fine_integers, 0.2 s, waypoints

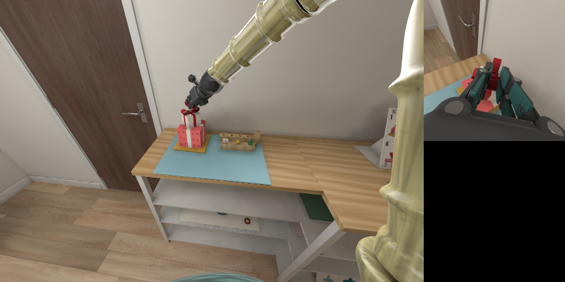R 856 -6 277, 72 37 -59, 46 -89 1, 18. Camera 137 -12 544, 81 -11 -58, -13 -99 0
85581,-611,27658,-25574,-6234,-12960,1845

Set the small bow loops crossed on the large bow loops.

85601,-648,27212,-25576,-6231,-12961,1366
